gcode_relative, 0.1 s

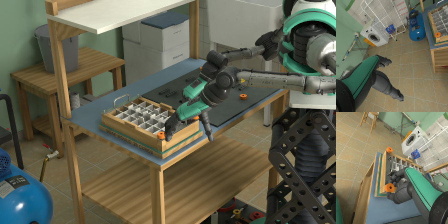R 407 -2 894, -1 0 -100, 80 60 -1, 22, tips 13 28 124, 24 65 125, 7 64 125, -9 40 61, -20 39 55. L 337 449 1069, 0 0 -100, -100 0 0, 96, tips 15 12 123, 21 -106 124, 4 -106 125, -13 -107 122, -28 -104 102. Base. Camera 88 1728 1833, 21 -86 -47, -97 -22 -3

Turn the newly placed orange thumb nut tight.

T1 G91 G1 X0.0 Y-0.4 Z0.0 A0.2 B0.1 C-12.7 S6.7
T1 M100 (ring) 0.1 -0.1 -1.0
T1 M100 (little) -0.6 0.1 -1.4
